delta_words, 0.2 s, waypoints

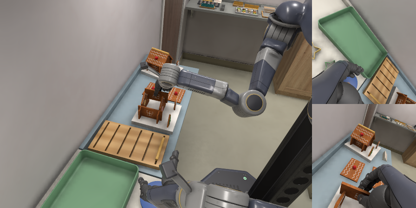R 33 621 790, -30 95 12, 34 -2 94, 2, tips 15 39 124, 23 55 125, 6 56 125, -10 43 56, -22 42 51. L 32 497 316, -4 37 93, 69 -66 30, 96, tips 15 12 123, 21 -106 124, 4 -106 125, -13 -107 122, -28 -104 102. Base. Camera 722, 3 66 75, 100 -5 0

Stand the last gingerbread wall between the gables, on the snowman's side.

R left 1 down 5 near 1 tipaway 0 close 2t499510497i499495498m500495498r500500500l500500500 L right 0 tipaway 0 B500500500
